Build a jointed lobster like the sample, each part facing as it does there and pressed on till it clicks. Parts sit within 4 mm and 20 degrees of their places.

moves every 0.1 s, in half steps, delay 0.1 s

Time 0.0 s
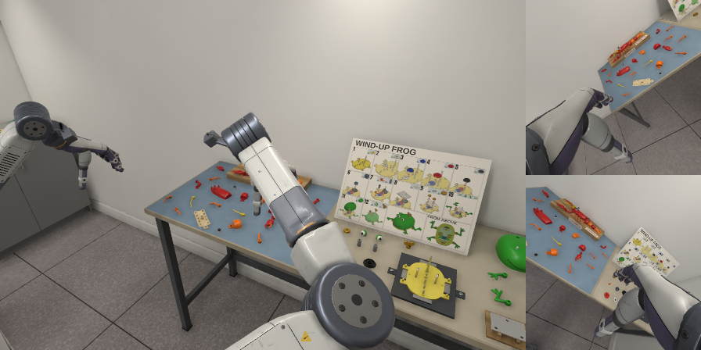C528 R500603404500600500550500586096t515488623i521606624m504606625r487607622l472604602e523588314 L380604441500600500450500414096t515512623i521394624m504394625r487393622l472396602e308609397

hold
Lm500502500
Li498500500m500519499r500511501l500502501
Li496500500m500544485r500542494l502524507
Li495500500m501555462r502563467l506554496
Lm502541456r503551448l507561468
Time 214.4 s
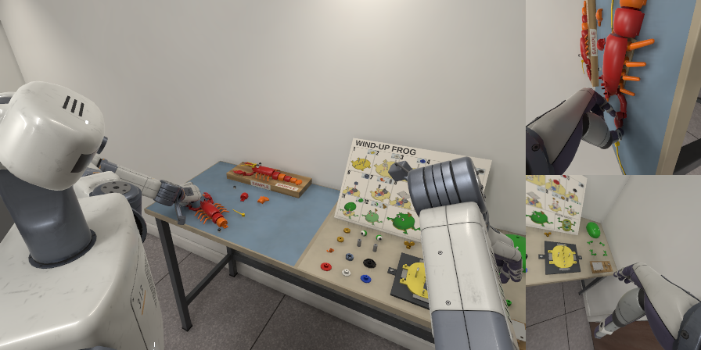C528 R578603342500600500596500530096t515488623i521606624m504606625r487607622l472604602e534588261 L417670504459570558418499443015t515474624i515431626m506456566r490459559l478459553e353587440

Lr500501505
Lr500501505l501501504
L499492498m500500502r500500502
L499484498m500500502
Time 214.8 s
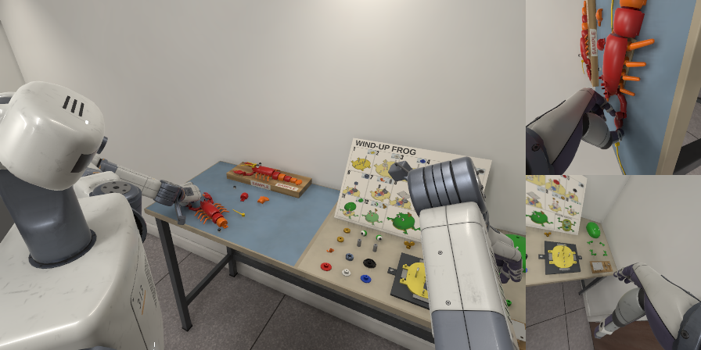C528 R578603342500600500596500530096t515488623i521606624m504606625r487607622l472604602e534588261 L417670504459570558418499443016t515474624i515431626m506456571r490460565l479461559e353587440

L500478500m500500502r500500501l500500501
L500478500497502497500m500500502
L495484497477508486500
L490492493457514475500m500500502
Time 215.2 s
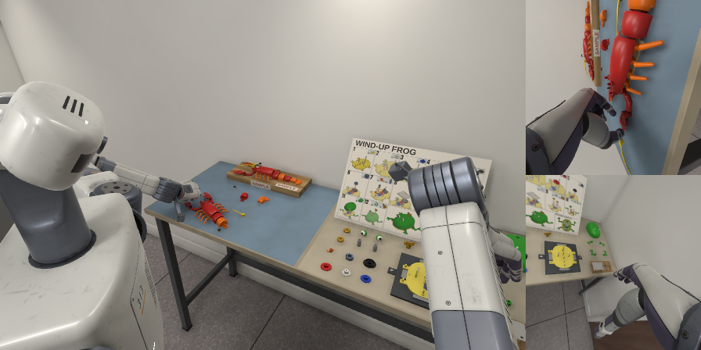C528 R578603342500600500596500530096t515488623i521606624m504606625r487607622l472604602e534588261 L418667504460572557418500443016t515474624i515431626m507456573r490460566l479461560e352583437

L488492493452516470500
L492494494456514471500
L494494495462512476500e551410518
L495496497465510479500
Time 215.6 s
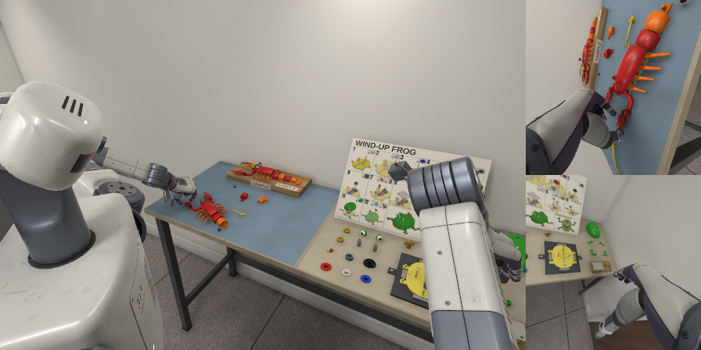C528 R578603341500600500596500530096t515488623i521606624m504606625r487607622l472604602e534588261 L416666501481592533412499453016t515474624i515431626m507456574r490460566l479461560e356566436

L496496499468510482500
L496498499468508482500e608424550
L497502497468508484500
L494502495463510481500
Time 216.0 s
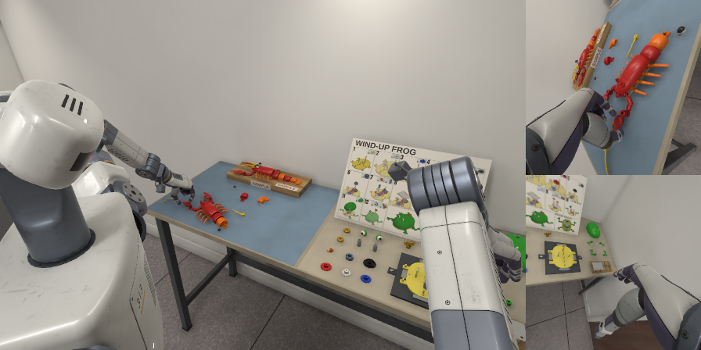C528 R578603342500600500596500530096t515488623i521606624m504606625r487607622l472604602e534588261 L416666501492598517410499457016t515474624i515431626m507456574r490460566l479461560e375551444

L492502494452516479500e580506554
L490500495450516479500
L494502495465510487500
hold
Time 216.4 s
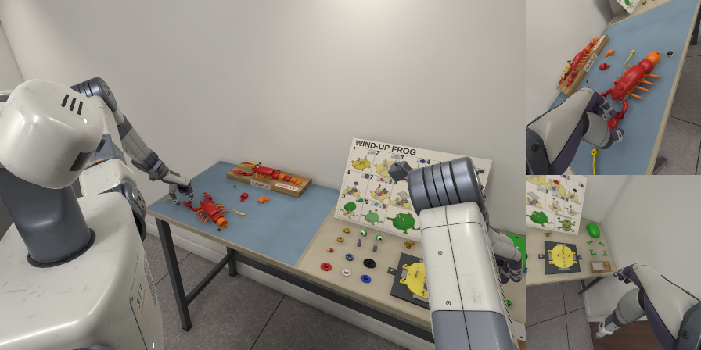C528 R578603342500600500596500530096t515488623i521606624m504606625r487607622l472604602e534588261 L415666499504599488406499466016t515474624i515431626m507456574r490460566l479461560e387554453

hold
L499498498
hold
hold
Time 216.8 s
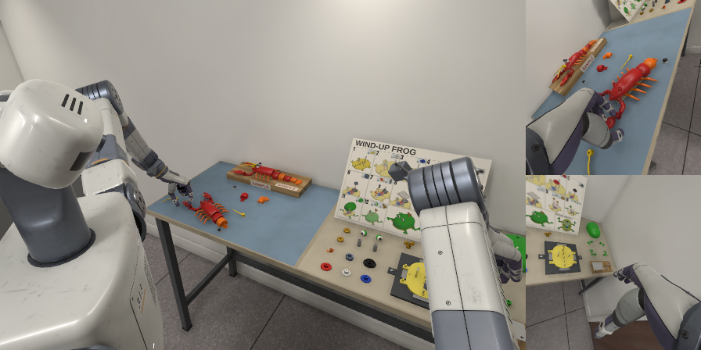C528 R578603341500600500596500530096t515488623i521606624m504606625r487607622l472604602e534588261 L415666498505599485406499466016t515474624i515431626m507456574r490460566l479461560e387554453

L501506502
L498512501
L498518501
L500520500
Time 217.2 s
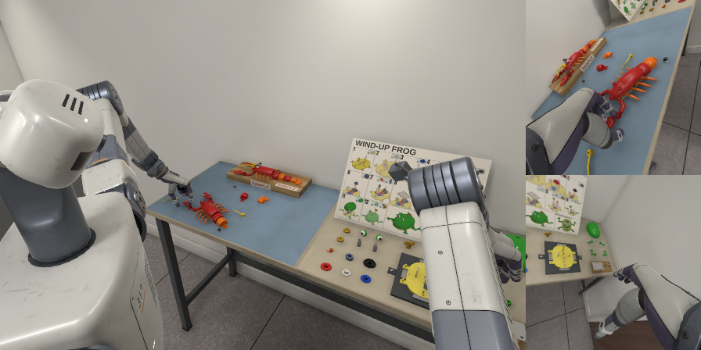C528 R578603341500600500596500530096t515488623i521606624m504606625r487607622l472604602e534588261 L415667499505599485406500466016t515474624i515431626m507456574r490460566l479461560e387555453

hold
L498518501
hold
hold
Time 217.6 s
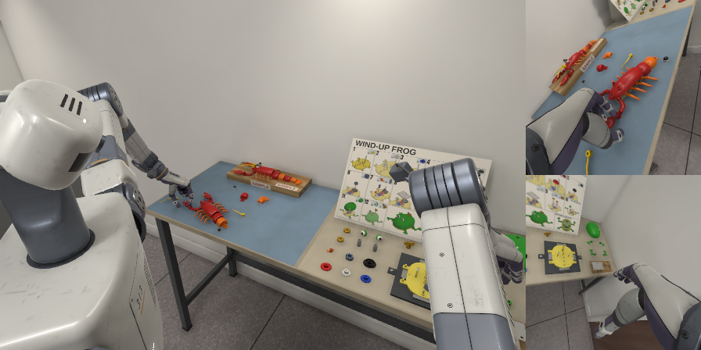C528 R578603341500600500596500530096t515488623i521606624m504606625r487607622l472604602e534588261 L415668499506599486406501466015t515474624i516432625m507456574r490460566l479461560e386556454

hold
L498506499
L498496499i499498501
L498484501
L502474499t500495500i500505500
L520464496502494499500t500496499i501506499r500500499
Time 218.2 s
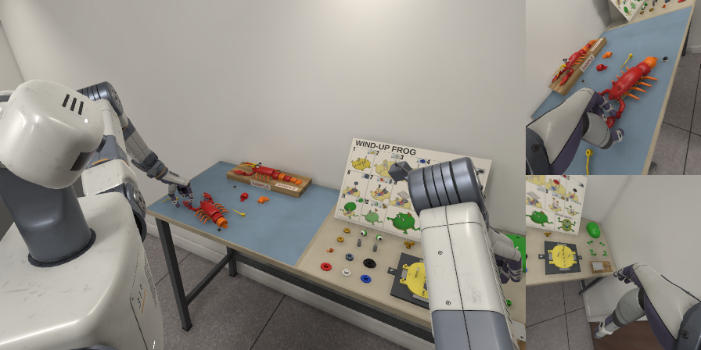C528 R578603342500600500596500530096t515488623i521606624m504606625r487607622l472604602e534588261 L415665499505599485406500466015t515474624i515431626m507456574r490460566l479461560e387553453

L541464492502488501500t500491498i501510497m500500497r500500497l500500498
L576466488505478503500t500499500i500502500m499500500r499500500l501500500
L602474485507470504500t500497499i500504499m500500499r500500499l500500499
L624484481510464505500t501495499i501506499m500500497r500499498l500499498
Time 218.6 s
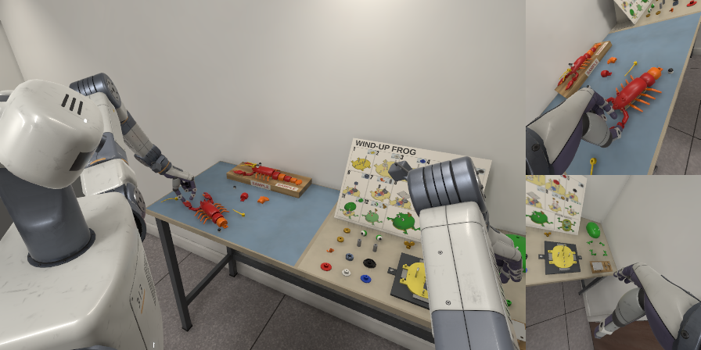C528 R578602342500600500596500530096t515488623i521606624m504606625r487607622l472604602e534588261 L424660497505599488410500457006t515468623i516438625m506456573r490460565l479461559e389546448

L629494479510460505500t500501500i500499500m500500501r500500501l500500501
L631502479510460505500t500499500i500501500m500500501r500500501l501500500
L625508480508462506500t499504502i499495502r500500502l500500502
L613512482509466508500i499497501m500500501r500500501l500500501
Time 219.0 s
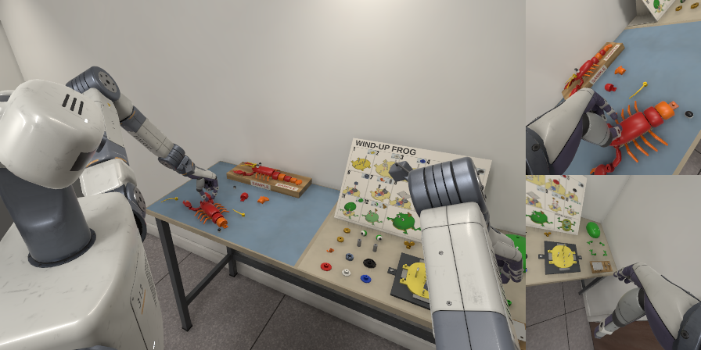C528 R578603341500600500596500530096t515488623i521606624m504606625r487607622l472604602e534588261 L449659493504600495423500436004t515467623i516440624m506456573r490460565l479461559e386549450

L596518487506470507500e497582547
L570524490506478505500t500501500
L547528497503484503500
L524520497502492501500
